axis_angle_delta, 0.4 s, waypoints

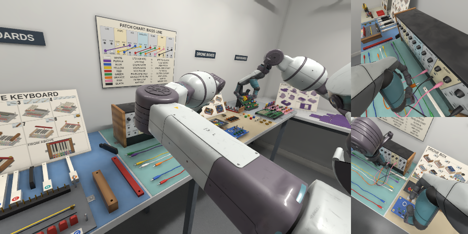R 629 -443 242, -24 15 -96, 97 10 -23, 8, tips 24 38 133, 26 79 135, 8 54 93. L 795 -186 102, 28 -35 -89, -13 -94 33, 0, tips 24 -42 134, 31 -64 135, 9 -55 79. Base. Camera 226 441 450, 70 -62 -36, -64 -76 7

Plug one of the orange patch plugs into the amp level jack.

right position: 0.0 0.0 0.0; rotation: 1.00 0.04 -0.03 0.1; gripper: 0.9; thumb: -0.1 -0.1 0.0; index: 0.0 0.0 0.0; middle: 0.0 0.1 0.0
left position: 4.5 0.1 -1.0; rotation: -0.13 -0.02 0.99 7.9; gripper: 0.0; thumb: 0.2 -1.2 -0.6; index: -0.1 1.1 -0.8; middle: 0.0 0.0 0.1
base: -0.1 0.0 0.0
